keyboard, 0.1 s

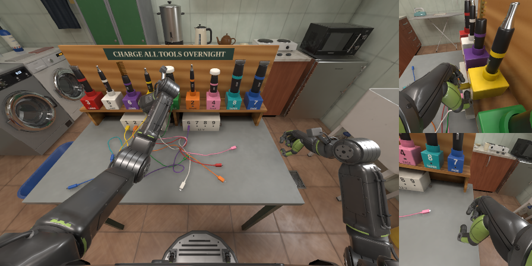R 337 444 344, -43 89 17, 28 -5 96, 17, tips 17 25 107, 17 69 107, 6 44 74, -10 40 66, -21 39 60. L -240 395 566, -11 83 54, 99 3 15, 14, tips 17 -27 106, 17 -67 108, 7 -44 72, -10 -41 64, -21 -39 59. Base. Head 0 46. Camera 557, 0 72 69, 100 0 0

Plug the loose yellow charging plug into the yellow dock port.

L> r3 s11 z4 index 1 2 1
